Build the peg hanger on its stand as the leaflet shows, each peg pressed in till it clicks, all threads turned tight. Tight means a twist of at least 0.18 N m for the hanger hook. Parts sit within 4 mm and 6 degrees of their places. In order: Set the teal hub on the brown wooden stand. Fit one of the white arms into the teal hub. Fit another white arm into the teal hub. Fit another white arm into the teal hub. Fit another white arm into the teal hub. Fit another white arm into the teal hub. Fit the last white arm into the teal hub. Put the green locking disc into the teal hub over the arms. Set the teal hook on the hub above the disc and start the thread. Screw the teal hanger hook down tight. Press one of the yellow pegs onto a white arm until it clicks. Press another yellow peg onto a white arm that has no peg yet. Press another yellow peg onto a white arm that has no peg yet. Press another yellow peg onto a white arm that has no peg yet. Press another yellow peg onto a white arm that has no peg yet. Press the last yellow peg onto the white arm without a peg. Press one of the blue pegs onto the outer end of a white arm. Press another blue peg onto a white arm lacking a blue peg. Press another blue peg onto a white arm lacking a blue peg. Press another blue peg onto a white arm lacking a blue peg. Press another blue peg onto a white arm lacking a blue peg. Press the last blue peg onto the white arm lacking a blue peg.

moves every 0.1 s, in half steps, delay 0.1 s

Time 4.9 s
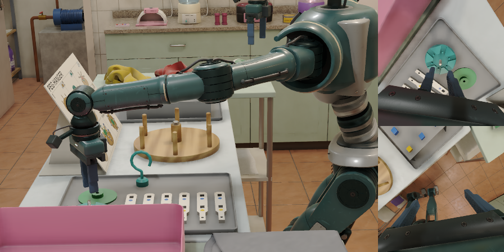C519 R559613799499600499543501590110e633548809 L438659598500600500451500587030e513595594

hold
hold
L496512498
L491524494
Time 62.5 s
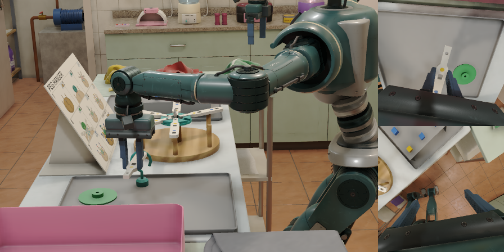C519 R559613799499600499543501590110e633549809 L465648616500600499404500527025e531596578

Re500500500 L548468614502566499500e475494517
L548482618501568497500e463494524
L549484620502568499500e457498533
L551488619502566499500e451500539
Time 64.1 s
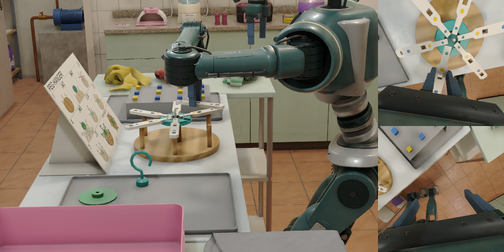C519 R559613799499600499543501590110e633548808 L504645708500600500550500587025e495596633

L503540505500504500500
L500520500
hold
hold
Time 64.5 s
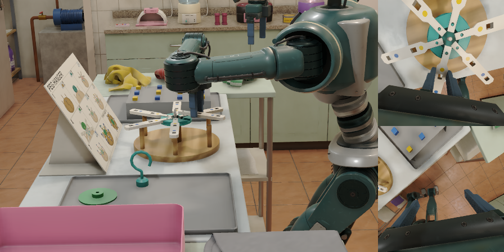C519 R559613799499600499543501590110e633548809 L505650708500600500551500586025e495599634

hold
L502508499501500502500
L502518499504498502500
L502522499
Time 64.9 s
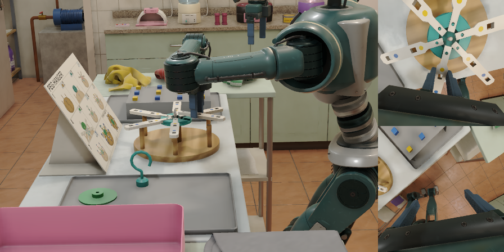C519 R559613799499600499543501590110e633548809 L505652708499600501551500586025e496600633

L500520500
L500516500
L500514500
hold
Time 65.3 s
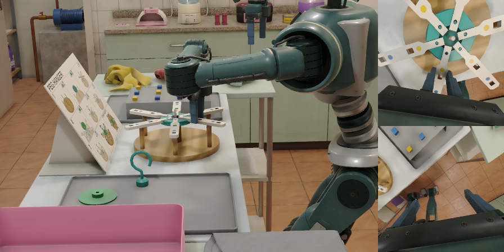C519 R559613799499600499543501590110e633548809 L505656708499600501550499586025e496602632

hold
hold
L500502500500500500511
hold
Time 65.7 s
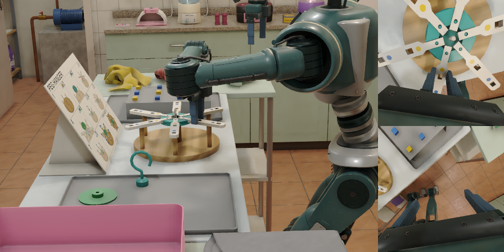C519 R559613799499600499543501590110e633548809 L505656708499600501550499586030e496602632

hold
hold
L500498500
L500484500
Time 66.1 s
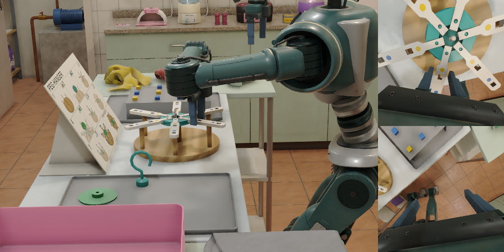C519 R559613799499600499543501590110e633548809 L505656708499600501550499586036e496602632

L497466499
L492442491500496500500
L481426476500492500510
L463440454500484500500e507466454
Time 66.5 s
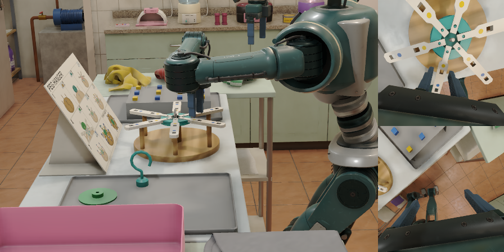C519 R559613799499600499543501590110e633548809 L503645706499600502548499588038e496597630

L443468432500474500500
L426496409499466498500
L417512398499462498500
L415520395500462500500
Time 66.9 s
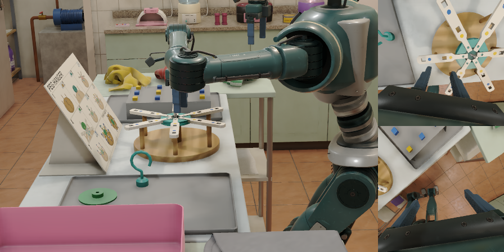C519 R559613799499600499543501590110e633548809 L488642688500600501526499597046e501595613

L414520396498462501500
L413520394498460501500
L414520393499460498500
L414520393500462500500
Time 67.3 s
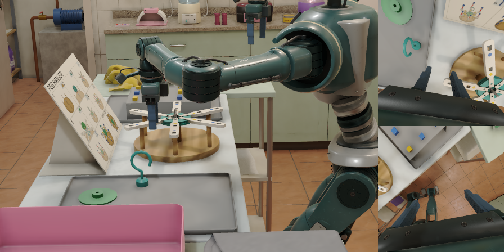C519 R559613799499600499543501590110e633548809 L469646665500600501497499600046e508597600

L414520396498462501500
L413520394498460501500e511496484
L414520396498462501500
L418528402498464501500
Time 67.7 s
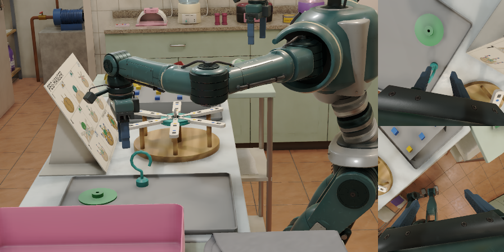C519 R559613799499600499543501590110e633549808 L450650642500600501469499595046e511597596

L427542413498468501500
L446560437498476501500
L467570461498486501500
L484562484498494501500
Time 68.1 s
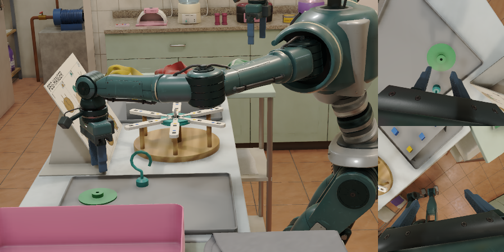C519 R559613799499600499543501590110e633549808 L439662627501600500452500588046e508601600

L493544497
L499522503
hold
hold
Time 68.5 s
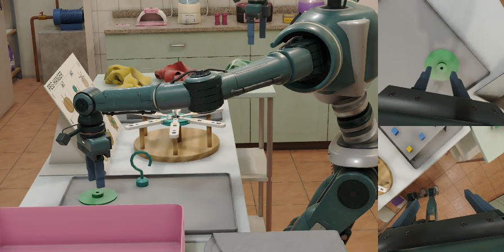C519 R559613799499600499543501590110e633548808 L438668627500600500451500587046e508603601

L500500500
L500502500
L498510501
L498518501
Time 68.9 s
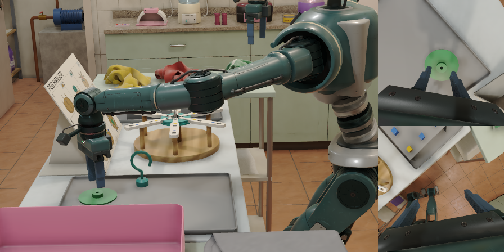C519 R559613799499600499543501590110e633548808 L438669627500600500451500587046e508603601

L499528503
L499532503
L501530502
L500522500
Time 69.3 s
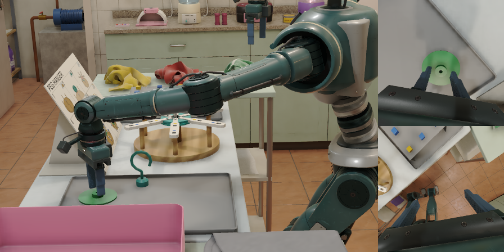C519 R559613799499600499543501590110e633548808 L438675627500600500451500587046e507605603

L500512500
L500504500501498502460
L500500500501498502460
L500498500500500500460
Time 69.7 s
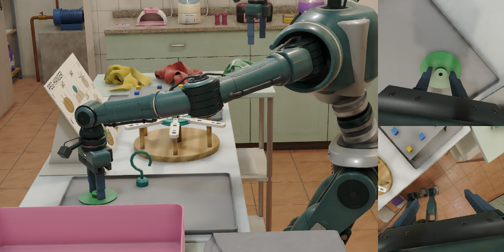C519 R559613799499600499543501590110e633548808 L438677627500600500450500587033e508606603

L500500500500502500467
L500500500500500500500
hold
L500498500
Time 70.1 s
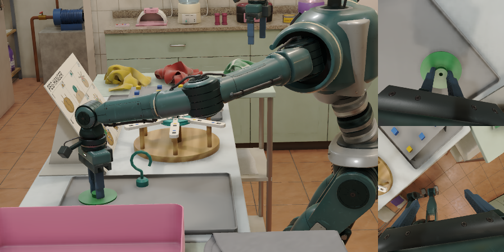C519 R559613799499600499543501590110e633548808 L438677627500600500450500587028e507606603

L500484500
L500466500
L502438503
L504414511500496500500
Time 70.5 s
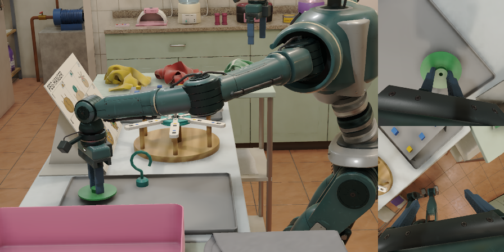C519 R559613799499600499543501590110e633548808 L438669627500600500451500587028e508603601

L511400522500492500500
L518400534499486498500
L530410554499478498500
L541422576500470500500e497472502
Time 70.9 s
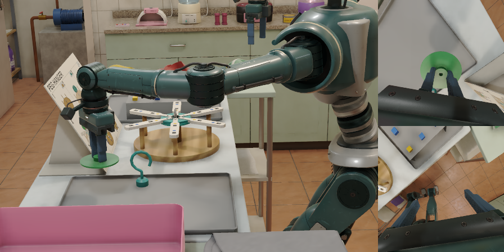C519 R559613799499600499543501590110e633548808 L442649635500600500442500581028e509597600

L552444595500460500500e492480507
L560466611502454499500e489488521
L564488618501452497500
L565498620500452500500
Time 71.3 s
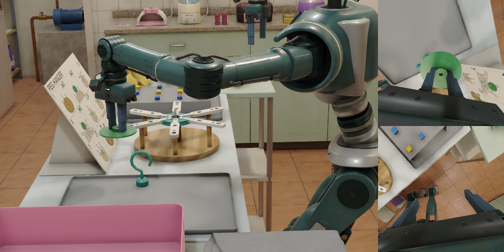C519 R559613799499600499543501590110e633548809 L454640657500600500419500559028e506594603

L565504620500450500500
L565506620500450500500
L566506621500450500500
L565504620500450500500e470500574
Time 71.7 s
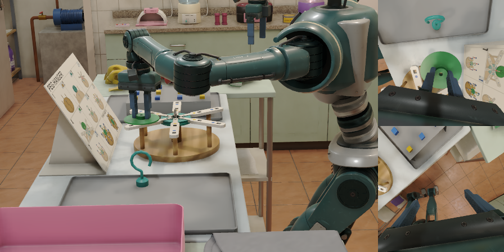C519 R559613799499600499543501590110e633548808 L469641683500600499403500526028e500595615

L567504619502450499500e473498579
L566504617501450502500e478496588
L559504609501454502500
L550504594501460502500
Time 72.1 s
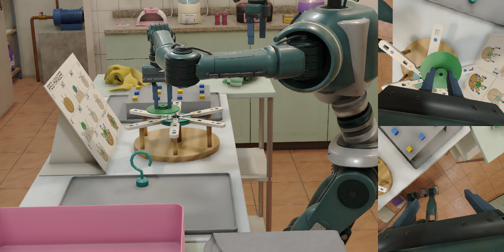C519 R559613799499600499543501590110e633548808 L483642708500600500400499490028e495594634

L535504565502472499500
L522502540502484499500
L510500517500492500500
L503500505
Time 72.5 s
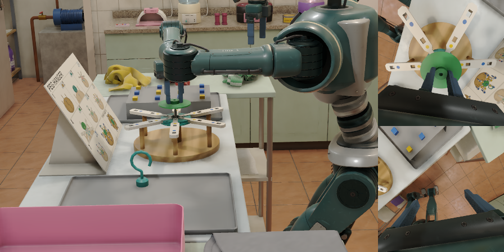C519 R559613799499600499543501590110e633548809 L488642718500600500403500476028e495595643

hold
hold
L500508500502500499500
L500516500
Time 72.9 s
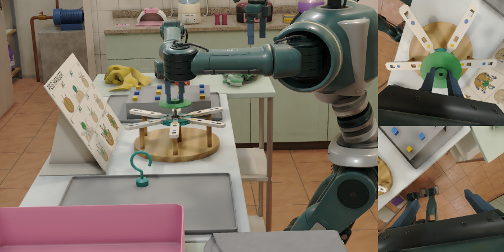C519 R559613799499600499543501590110e633548809 L488643718500600500403500475028e495595643

L499520498503500501500
L499520498
L499518498
L500516500
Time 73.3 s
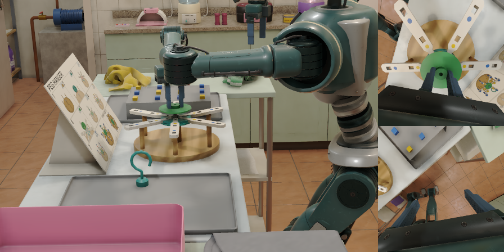C519 R559613799499600499543501590110e633548809 L488647718500600501403500475028e495597642

hold
hold
hold
L500508500
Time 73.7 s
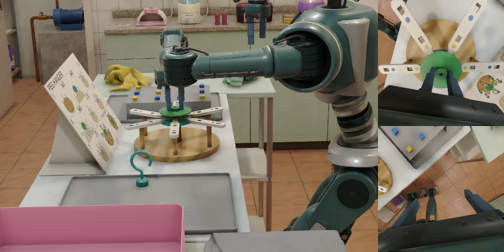C519 R559613799499600499543501590110e633548809 L488648718500600501403500475028e495598642

L500516500
L500520500
L500518500500500500518
L500510500
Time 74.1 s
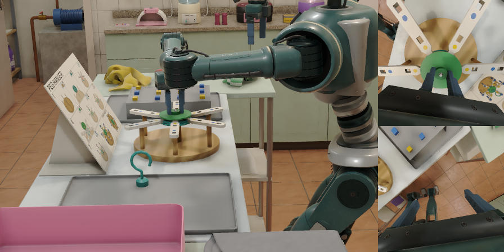C519 R559613799499600499543501590110e633548809 L488652718500600501403500475034e495600642

hold
hold
L500498500
L500484500
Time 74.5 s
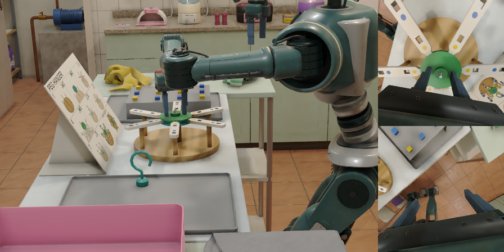C519 R559613799499600499543501590110e633548809 L488652718500600501403500475046e495600642

L499468498500500500484
L496450486500492500500
L489442467500482500500
L480462435500468500500
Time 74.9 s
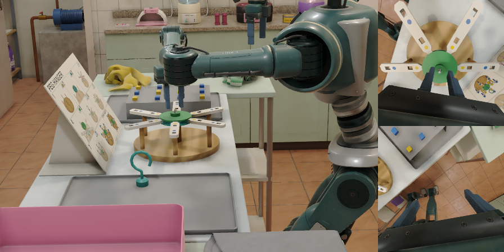C519 R559613799499600499543501590110e633548809 L487643715500600501405500469030e495596639

L471490405499452498500
L465508383499440498500
L462514371499434498500
L461516369499434498500
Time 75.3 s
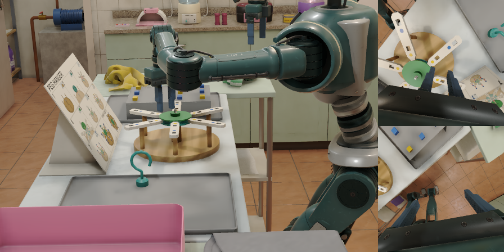C519 R559613799499600499543501590110e633548809 L480643691500600501426501433030e499596618

L460516368498432501500
L460516368498432501500e551496406
L461516369497434499500
L463514380497438499500
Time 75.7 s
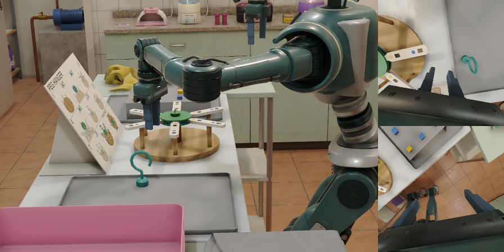C519 R559613799499600499543501590110e633549808 L471646663500600501467501406030e510596598

L469512398497448499500
L477508427500462500500
L486504457500478500500
L493502481498490501500
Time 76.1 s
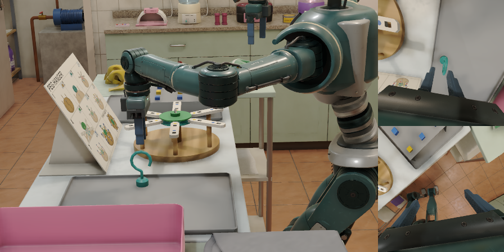C519 R559613799499600499543501590110e633549808 L466648646500600501497501400030e516597590

hold
hold
L500500500
L500502500
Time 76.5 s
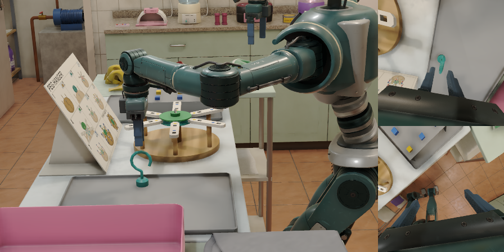C519 R559613799499600499543501590110e633549808 L465648645500600500498500400030e517597590

L501514497
L501530497
L501548497
L500558500
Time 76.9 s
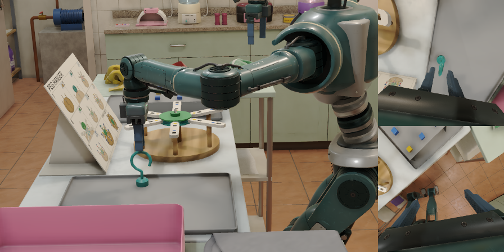C519 R559613799499600499543501590110e633549808 L465654645500600500498500400030e517598590

L502562499
L500560500
L500552500
L500538500
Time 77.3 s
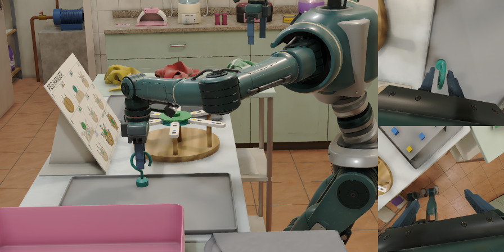C519 R559613799499600499543501590110e633549808 L465667645500600500498500400030e516601590

L502520499
L500506500500498500470
hold
L500500500500500500500
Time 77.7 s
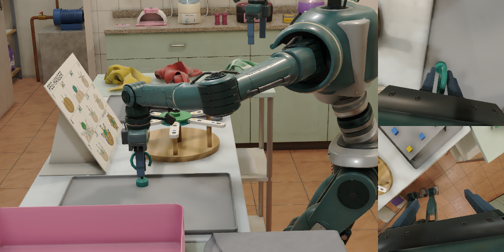C519 R559613799499600499543501590110e633549808 L465670645500600500499500400018e516602591

hold
hold
hold
L500496500
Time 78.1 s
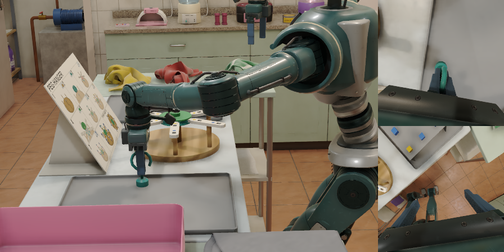C519 R559613799499600499543501590110e633549808 L465670645500600500498500400007e516602590

L500484500
L499468503
L503440512500496500500
L507418524500488500500e495478503
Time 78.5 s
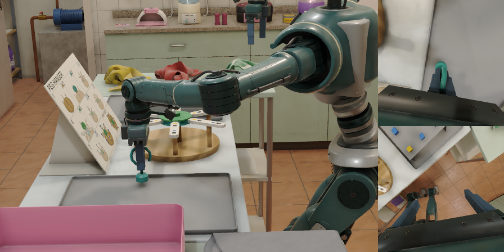C519 R559613799499600499543501590110e633549808 L466662646500600500499500400007e516600590

L517416551500474500500e481474519
L526428582500462500500
L532446607500452500500
L536458621500444500500
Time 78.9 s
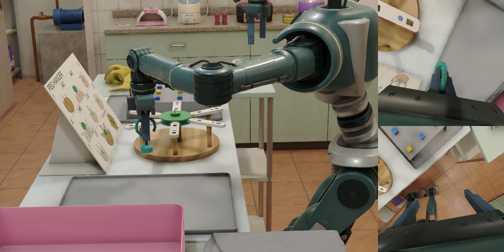C519 R559613799499600499543501590110e633548808 L471647662499600500526500403007e510596597

L538464624499440498500
L538464624500440500500
L539464626500440500500
Re502500499 L538466624500440500500e462480604
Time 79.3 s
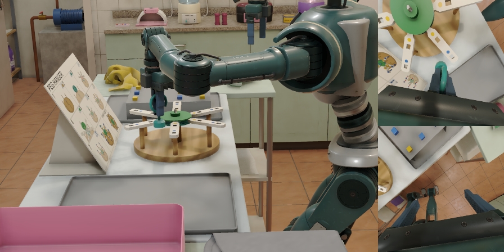C519 R559613799499600499543501590110e633548808 L479639689500600500564500423007e500594617

L536466621501440502500e472474608
L534468615501444502500
L529478595500454500500
L521492569500466500500
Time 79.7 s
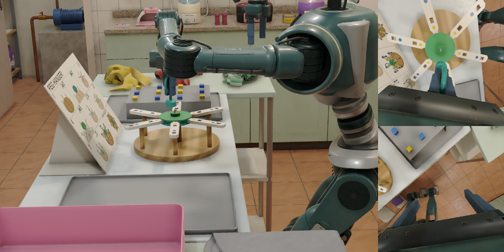C519 R559613799499600499543501590110e634549808 L487632713500600499589500455007e495590639

L512512539501480502500
L506522517503492501500
L502518503
hold
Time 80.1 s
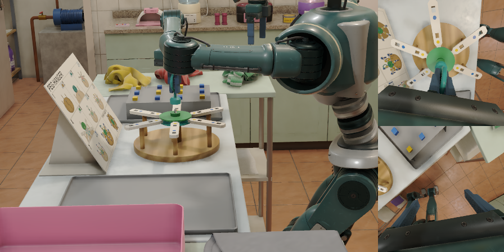C519 R559613799499600499543501590110e634549808 L489635718500600500593500463007e495591643

L500500500500500500500
L500500500
hold
L499508498
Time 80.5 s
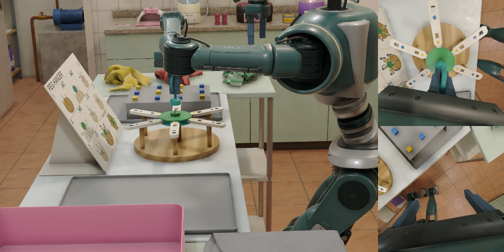C519 R559613799499600499543501590110e634549808 L489636718500600500593500463007e495591643

L499516498
L499520498502502499500
L498520501
L498518501501500502500
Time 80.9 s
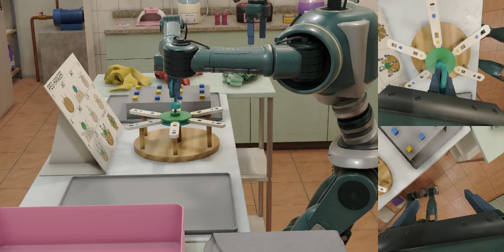C519 R559613799499600499543501590110e634549808 L488639718500600501593500462007e495593643

L500516500
hold
hold
hold
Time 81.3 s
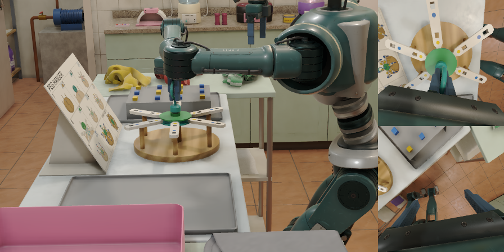C519 R559613799499600499543501590110e634549808 L488641718499600502593501463007e495594642

L500506500499522498500
L500506500500548500500
L500506500500578500500
L500506500500604500500
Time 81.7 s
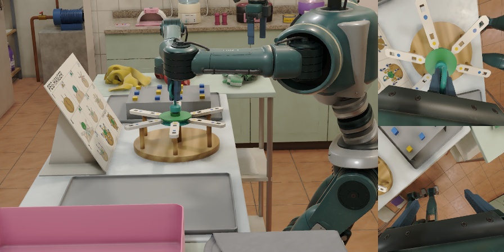C519 R559613799499600499543501590110e634549808 L488641718500600502576501435007e495594642

L500504500500616500500
L500504500500616500500
L500504500501616502500
L500504500501618502500
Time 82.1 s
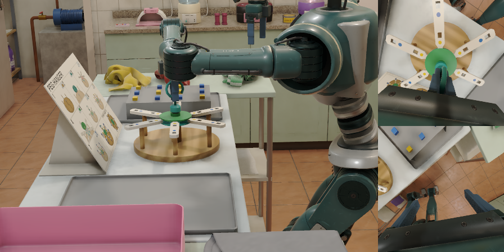C519 R559613799499600499543501590110e634549808 L488641718500600501501501400007e495594643

L500504500500618500500
L500504500500618500500
L499504498501618502500
L499504498501618502500
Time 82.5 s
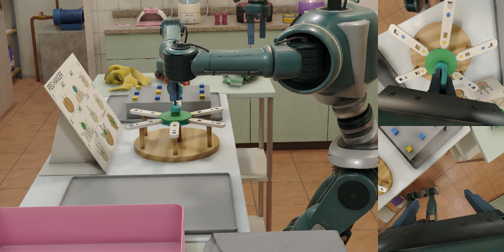C519 R559613799499600499543501590110e634549808 L488641718500600501425501434007e495595643

L499504498500616500500
L500504500500616500500e501496497
L500504500500618500500
L500504500500618500500
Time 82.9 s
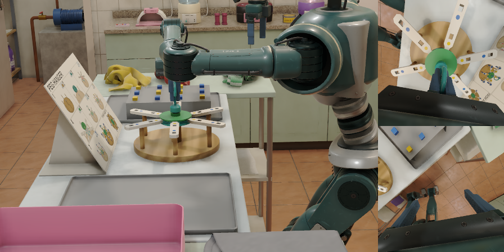C519 R559613799499600499543501590110e634549808 L488641718500600501401500514007e495594643

L499504498500616500500
L499502498500616500500
L499502498500618500500
L500502500500618500500
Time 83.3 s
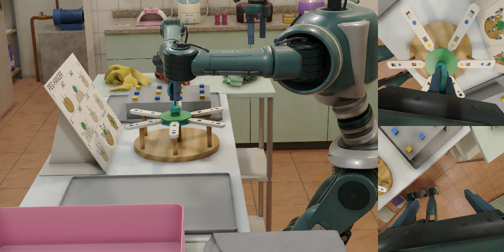C519 R559613799499600499543501590110e634549808 L488641718500600501447499585007e495595643

L500502500500616500500
L500502500500616500500
L500502500500616500500
L500502500500616500500
